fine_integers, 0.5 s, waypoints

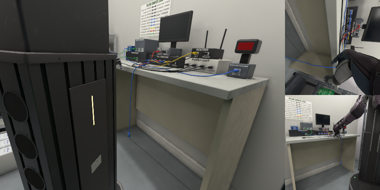R -1 -425 846, -58 46 -67, -65 -76 3, 25, tips 12 14 104, 12 66 105, 5 36 62, -8 34 56, -18 32 49. Base. Camera -382 261 939, 28 -91 -31, -95 -31 6
-70,-42537,84641,-24930,9306,11160,2474,1204,1361,10432,1247,6562,10549,544,3629,6207,-825,3352,5551,-1814,3242,4949,0,0,0

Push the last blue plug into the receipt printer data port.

-1394,-41444,81373,-24014,7554,13309,2495,1212,1342,10432,1250,6582,10543,543,3625,6212,-828,3344,5552,-1796,3245,4955,-2,-2,0
